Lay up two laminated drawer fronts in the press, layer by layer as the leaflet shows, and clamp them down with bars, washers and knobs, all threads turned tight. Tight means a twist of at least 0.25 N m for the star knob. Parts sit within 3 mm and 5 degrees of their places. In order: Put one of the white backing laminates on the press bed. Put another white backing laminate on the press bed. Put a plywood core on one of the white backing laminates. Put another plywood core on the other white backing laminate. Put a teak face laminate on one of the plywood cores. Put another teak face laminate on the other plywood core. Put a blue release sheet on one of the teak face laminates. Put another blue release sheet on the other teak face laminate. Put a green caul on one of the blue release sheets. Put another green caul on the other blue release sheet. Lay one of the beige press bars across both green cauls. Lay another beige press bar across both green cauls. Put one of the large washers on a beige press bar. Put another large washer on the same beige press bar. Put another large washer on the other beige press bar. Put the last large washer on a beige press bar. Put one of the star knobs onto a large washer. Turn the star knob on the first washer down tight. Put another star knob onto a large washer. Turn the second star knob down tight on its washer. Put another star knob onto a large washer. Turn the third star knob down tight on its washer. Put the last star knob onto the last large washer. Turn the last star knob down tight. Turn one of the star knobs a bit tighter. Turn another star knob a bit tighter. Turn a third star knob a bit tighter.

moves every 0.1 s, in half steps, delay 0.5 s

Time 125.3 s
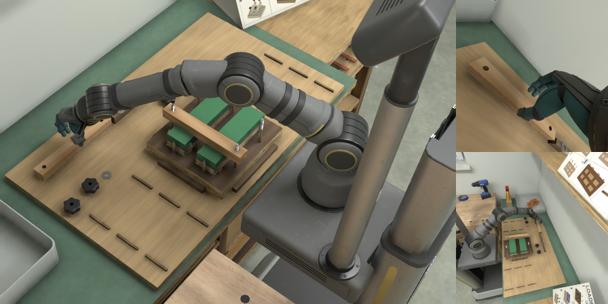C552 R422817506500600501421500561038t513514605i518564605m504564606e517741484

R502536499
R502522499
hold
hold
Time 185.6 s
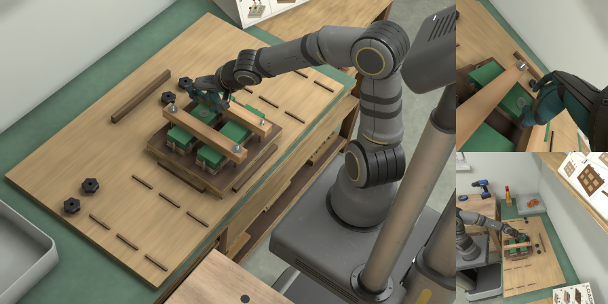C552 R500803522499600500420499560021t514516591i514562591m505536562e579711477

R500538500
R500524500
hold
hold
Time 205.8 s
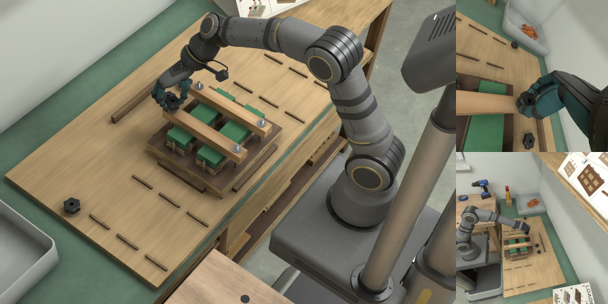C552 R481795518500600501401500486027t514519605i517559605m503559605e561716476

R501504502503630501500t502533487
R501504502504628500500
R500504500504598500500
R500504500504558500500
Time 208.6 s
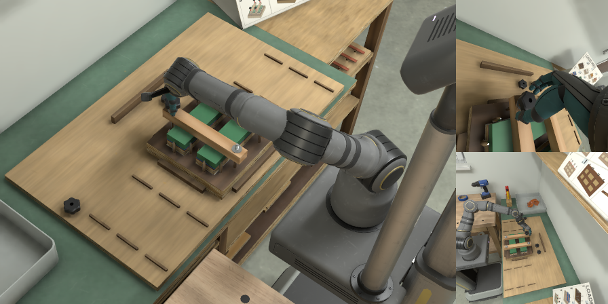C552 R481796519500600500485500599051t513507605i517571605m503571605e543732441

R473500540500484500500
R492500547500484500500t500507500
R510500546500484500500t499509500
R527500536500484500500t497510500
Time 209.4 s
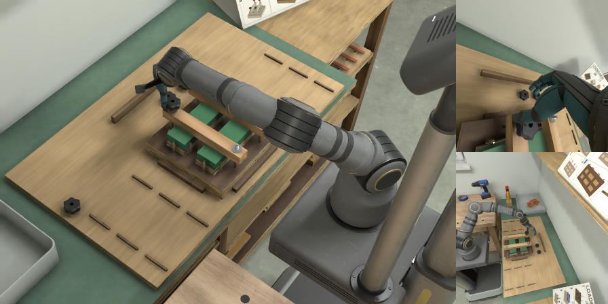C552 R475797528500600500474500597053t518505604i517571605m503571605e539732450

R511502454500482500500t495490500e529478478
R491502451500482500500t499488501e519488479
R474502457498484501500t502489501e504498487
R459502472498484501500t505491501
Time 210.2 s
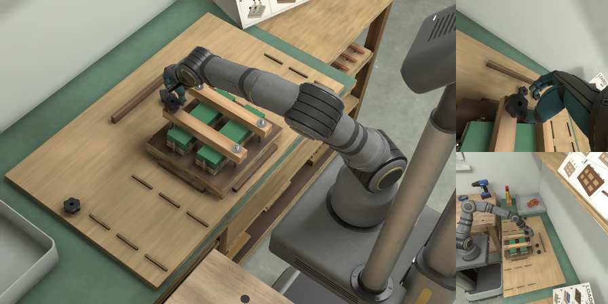C552 R481797523500600501456499590050t504508604i517571605m503571605e548724448

R495500543500482500500t504510500
R514500542501482502500t500511500
R530500532501482502500t496510500
R544500516500484500500t491507500
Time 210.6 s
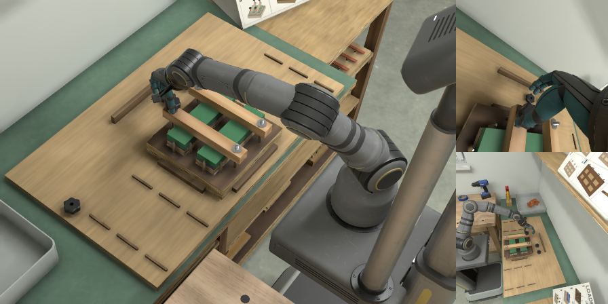C552 R474797522500600500448500585060t513498604i517571605m503571605e545726452

R547502496500482500500t489501500
R541504475499482498500t488494501
R528506459500482500500t491488501
R508504449500482500500t495485501
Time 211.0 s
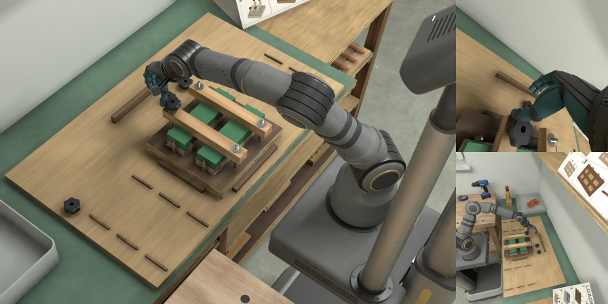C552 R473797528500600501440499580047t524511604i517571605m503571605e546724458

R488502450500482500500t500486501
R468500458497482499500t503489500
R457500472497484499500t506494500
R452502493498484501500t508499501
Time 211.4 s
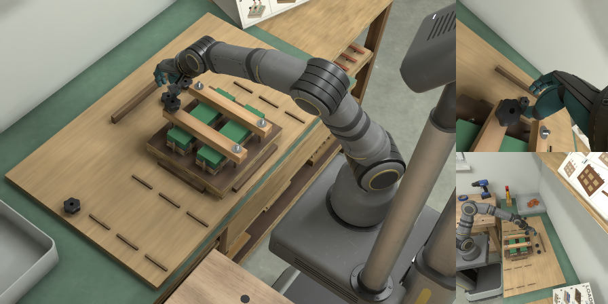C552 R480797526500600501432499574042t507516604i517571605m503571605e552719460

R454500512500484500500t509503501
R463500530501484502500t507506501
R480500539500484500500t504509501
R502500544500482500500t500511500
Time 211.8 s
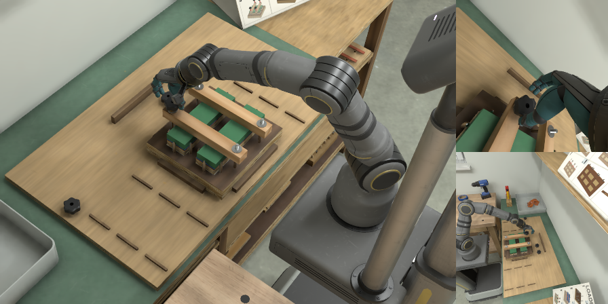C552 R477797520500600500426500567057t506501603i517571605m503571605e554718459

R520500539500482500500t496511500
R537502529501482502500t494508500
R547502512500482500500t491502500
R548504489500482500500t490494501
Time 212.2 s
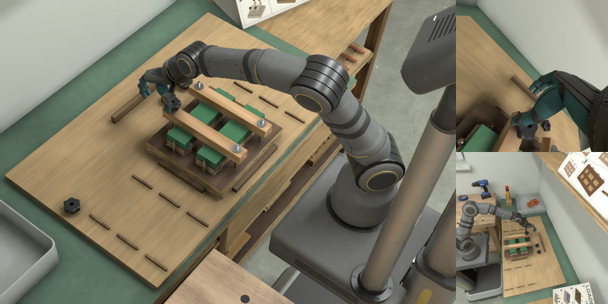C552 R470797522500600500420500561058t519500604i517571605m503571605e550721464

R540504469500482500500t487488501
R526506453498482501500t491483501
R505504448500482500500t497483500
R484502450500482500500t502487500
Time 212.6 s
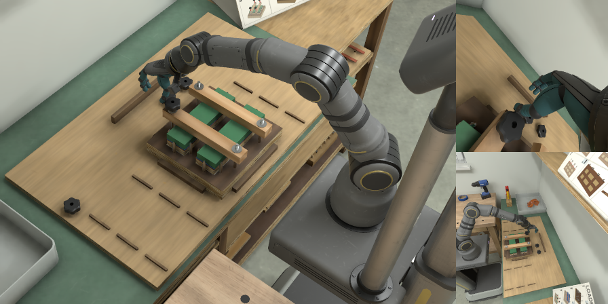C552 R473797527500600501415500553037t521521603i517571605m503571605e553719470

R467500461500482500500t506492500
R457500477497484499500t509497501
R453500495497484499500t510501501
R455502514498484501500t508506501
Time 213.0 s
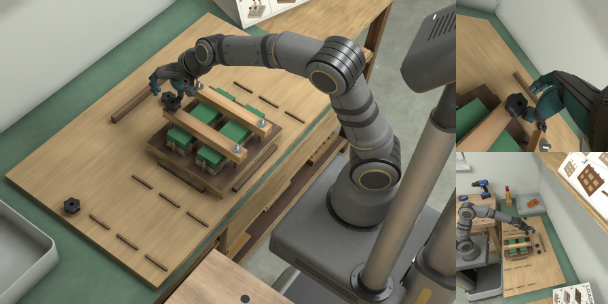C552 R479797522500600501411500545049t504509604i517571605m503571605e559716470

R468502530500482500500t504509500
R488500542501482502500t499511500
R506500544501482502500t496511500
R527500540501484502500t491508500
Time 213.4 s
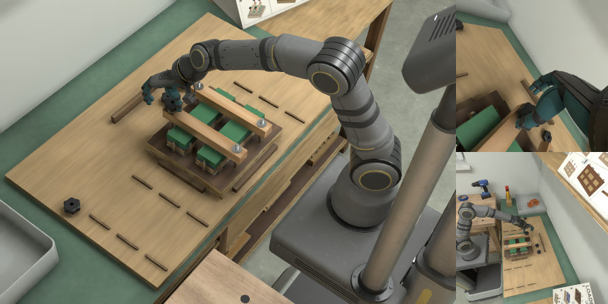C552 R472797517501600500406500535061t514497604i517571605m503571605e557717471

R537502533500484500500t489502500
R538504530t487494501
R530504523t490488501
R519502515t494487500
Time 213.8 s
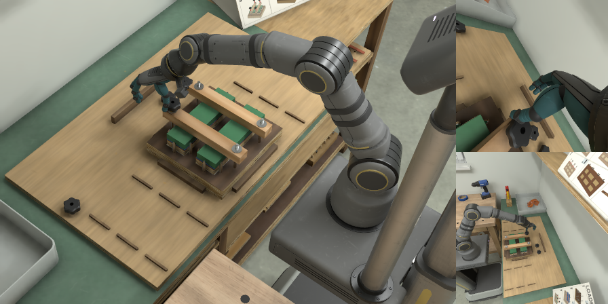C552 R469797521500600500404500527048t523510604i517571605m503571605e554720475

Rt499493500
Rt503498500
R501500502
hold
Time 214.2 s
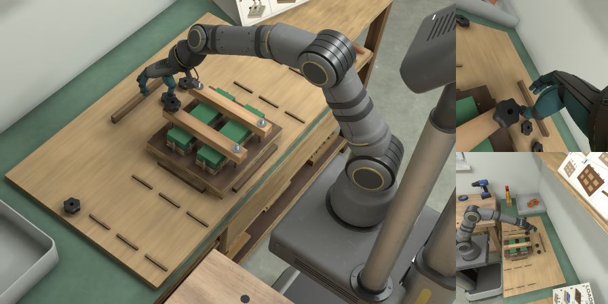C552 R474797526500600501402500521045t511513604i517571605m503571605e556719479

R501498502t502502500i500499500m500499500
R501476502
R501450502
R500446500
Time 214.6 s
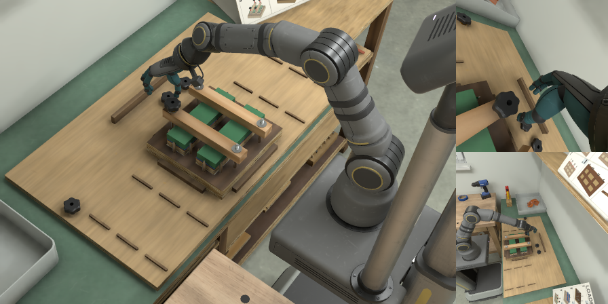C552 R475797527500600500402500520051t511507604i517571605m503571605e557719479

hold
hold
hold
hold
hold
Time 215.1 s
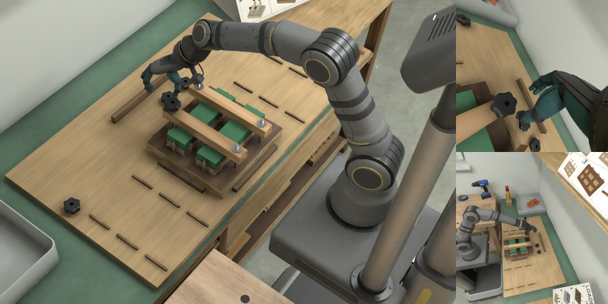C552 R475793527500600501402500520048t513509604i517570605m503570605e558718478

R501492502e496494496
R501476502e496478496
R501456502e496460496
R500442500e499448498
R500440500e500444500
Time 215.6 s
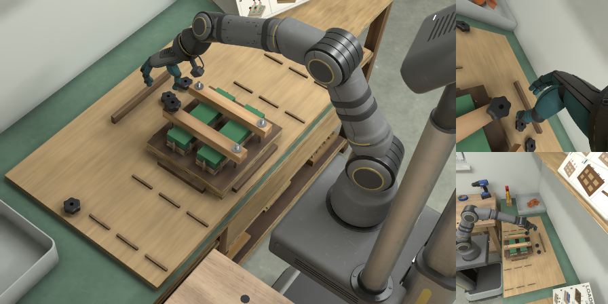C552 R475790527500600501402500520048t513509604i517570605m503570605e558718478

R501446502e498446501
R501464502e498458501
hold
hold
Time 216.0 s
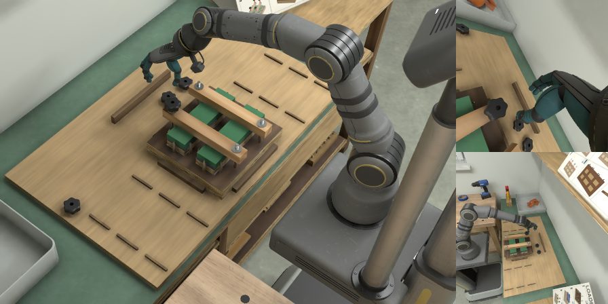C552 R475784527500600501402500520048t513509604i517570605m503570605e558713477

hold
R496498497
R484504477
R465510453500502500500
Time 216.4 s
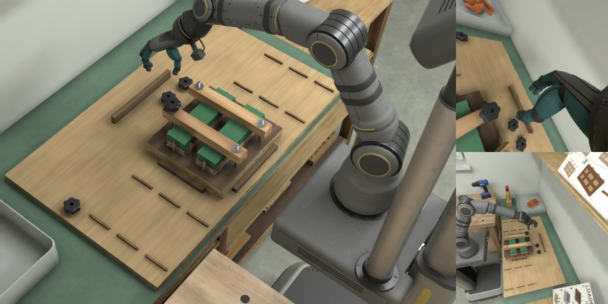C552 R475777527500600500402500520048t513509604i517570605m503570605e558705477

R448520428500504500500
R435528412500506500500
R429534404500506500500
R427538400500506500500
R427542400
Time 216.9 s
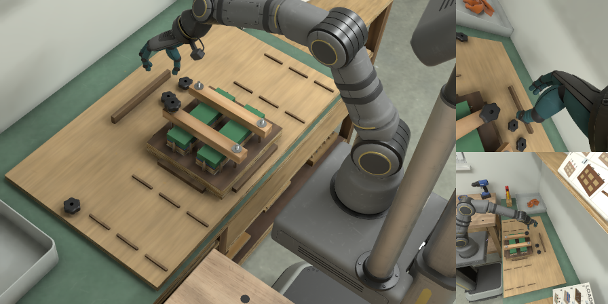C552 R474778526500600501402500520048t513509604i517570605m503570605e557705476

R427544400499504503500
R430548401499506503500
R431552403
R432554404500506500500
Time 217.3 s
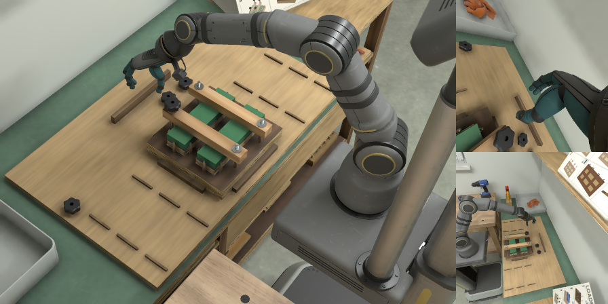C552 R463783511501600500403501523048t513509604i517570605m503570605e551708470

R432558404
R433560406500504500500
R434562408501504502500
R434564410499506503500
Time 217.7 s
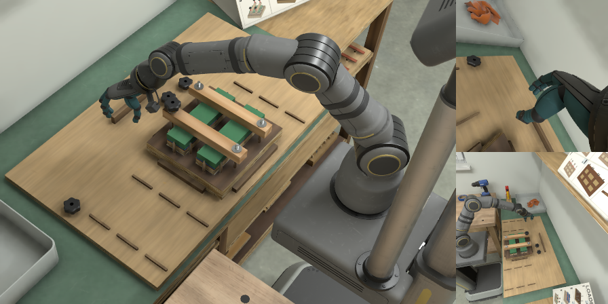C552 R451790495500600500404500526048t513509604i517570605m503570605e543714463

R438566413
R446562424499504503500
R459556440
R472540463
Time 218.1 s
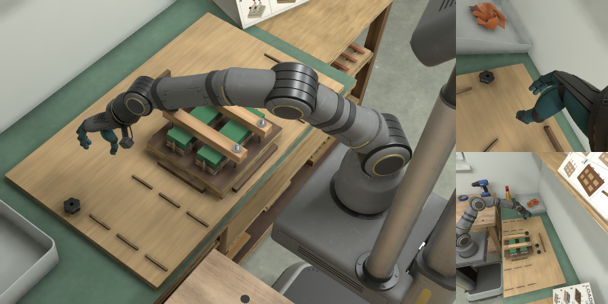C552 R440800479501600500404501529048t513509604i517570605m503570605e535725454

R486524480
R495510494
R499502498500502500500
hold
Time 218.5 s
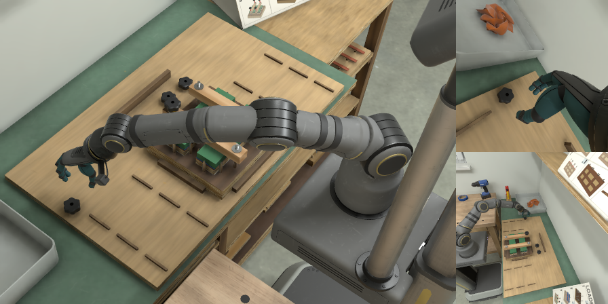C552 R429811464500600500405500532048t513509604i517570605m503570605e528739448

hold
hold
hold
hold
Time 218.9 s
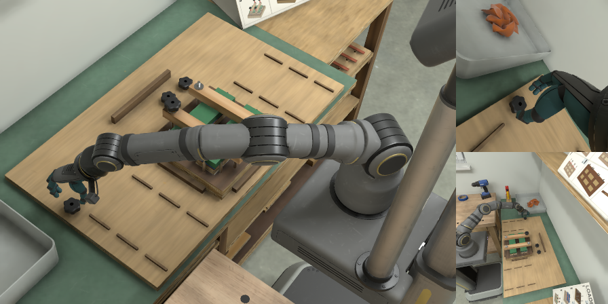C552 R427815461500600500405500532048t513509604i517570605m503570605e527743447

hold
R502498504
hold
hold
R501498502
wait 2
R501518502
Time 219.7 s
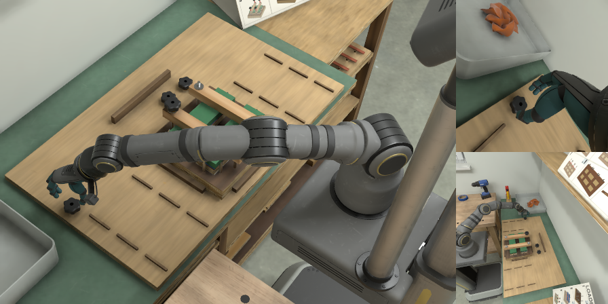C552 R427815461500600500405500532048t513509604i517570605m503570605e527743447

R501536502500498500500
R501546502
R502540504
R502524504
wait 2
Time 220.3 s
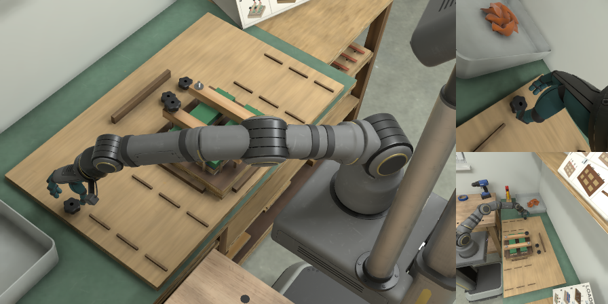C552 R427817461500600500405500532048t513509604i517570605m503570605e527745447

hold
Rt500503500i500497500m500497500
Rt500505500i500495500m500495500
Rm500495500
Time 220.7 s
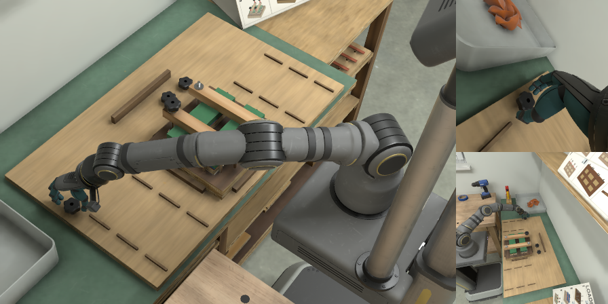C552 R427822462500600500405500532048t513509604i517570605m503570605e526747448

Rt500505500i500495500m500495500
Rt500504500i500495500m500495500
Rt500504500m500495500
Rt500503500i500496500m500495500
Rt500503500i500496500m500495500
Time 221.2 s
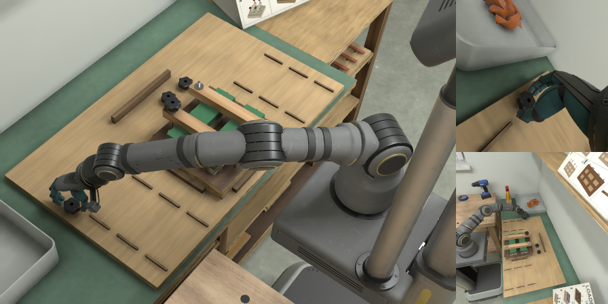C552 R427822462500600500405500532041t513513604i517566605m503566605e526747448

Rt500499500i500496500m501500500
Rt500506499m500498499
Rt501519496i500490498m500494498
Rt503531490i500483495m500490497
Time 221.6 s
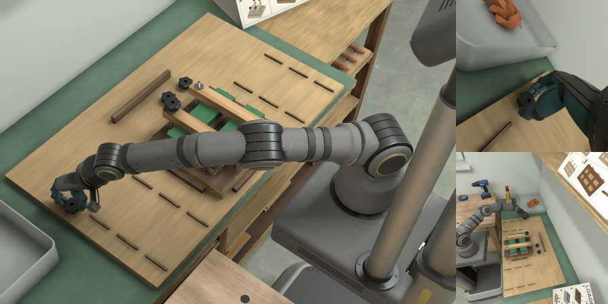C552 R427822462500600500405500532032t513516604i517561605m503561605e526747448

R500496500t503532488i500480493m500489496
R500476500t503532488i499478493m500487496
R501454502i499478492e507480492
R501454502
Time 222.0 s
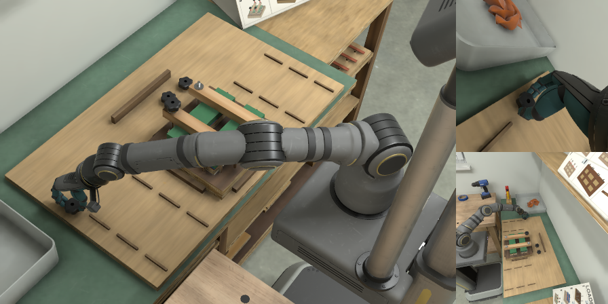C552 R427822462500600500405500532030t513517604i517559605m504560605e526747448

Rt503532487
hold
hold
hold
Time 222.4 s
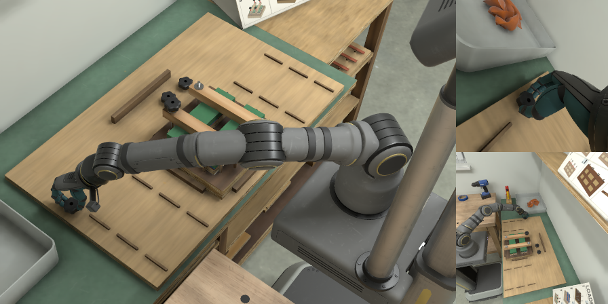C552 R427819462500600500405500531027t513519604i517559605m503559605e526746447

B499499500
B494492500
B486480500
B477468500
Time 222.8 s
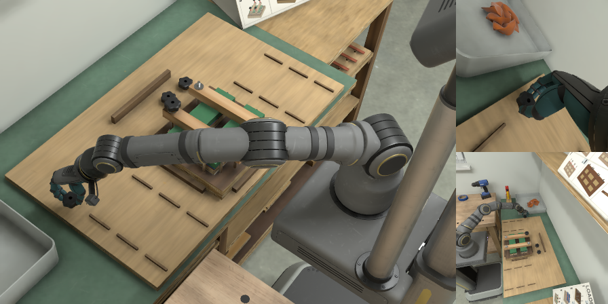C552 R427816462500600500405500532027t513519604i518559605m503559605e527745447

B472461500
B472462499
B478470499
B488484500
hold
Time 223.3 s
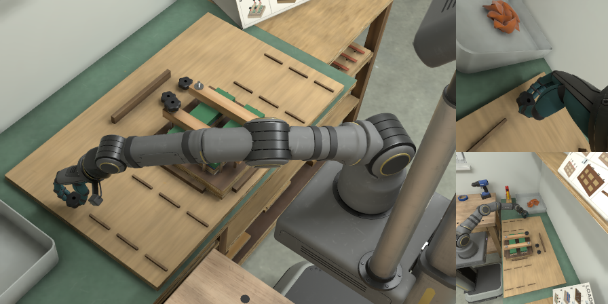C552 R433816464500600500405500531027t513519604i518559605m503559605e535744449

hold
hold
hold
hold
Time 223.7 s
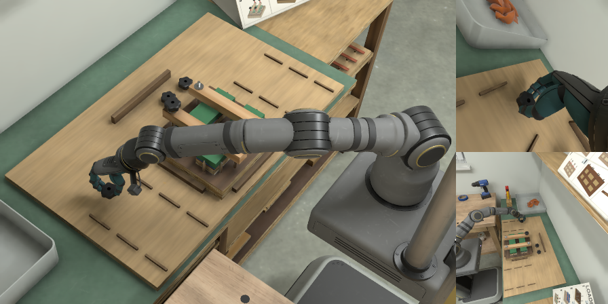C552 R450815469500600500405500532027t513519604i518559605m503559605e550745454

hold
R523482511500494500500
R549464518500486500500
R578444526500476500500
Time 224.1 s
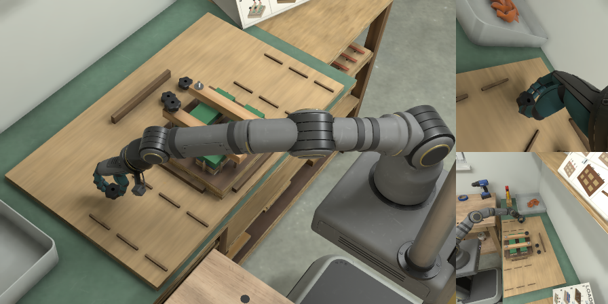C552 R450816469500600500405500532027t513519604i518559605m503559605e550745454

R598438529500472500500
R608436533499468498500
R615436532499466498500
R616438534499464498500
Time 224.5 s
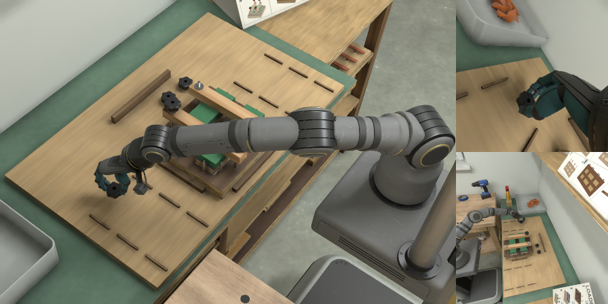C552 R453814470500600500404500529027t513519604i518559605m503559605e551739454

R616440534500464500500
R616444535500464500500
R617446537499464498500
R620450538501464497500
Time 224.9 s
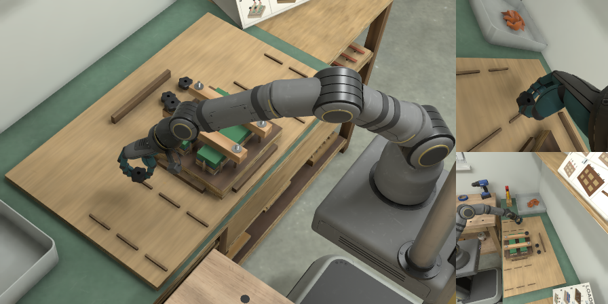C552 R471803475500600500401500510027t513519604i518559605m503559605e562718462

R621454540499464498500
R623460539499464498500
R620464538499464498500
R604474533499468498500
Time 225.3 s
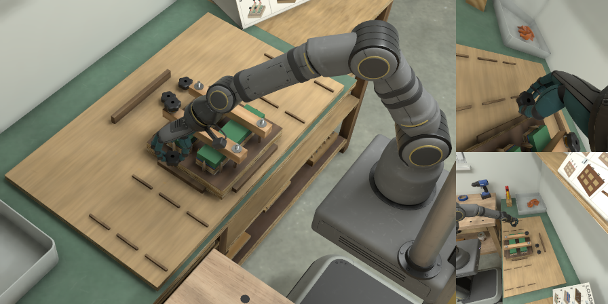C552 R488795480499600500400499493027t513519604i518559605m503559605e579705475

R583484527499474498500
R555494519499482498500t502532487m501487495
R531498513
hold
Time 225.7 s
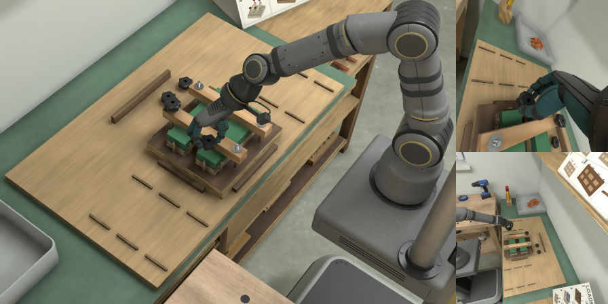C552 R507788486499600501404500473027t513519604i518559605m503559605e595698477

hold
hold
hold
hold
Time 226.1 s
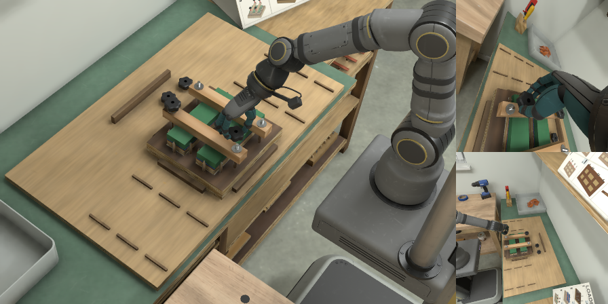C552 R519786489500600501408500461027t513519604i518559605m503559605e601697475

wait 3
R498512501
R498522501
R498532501
R500532500
R500530500
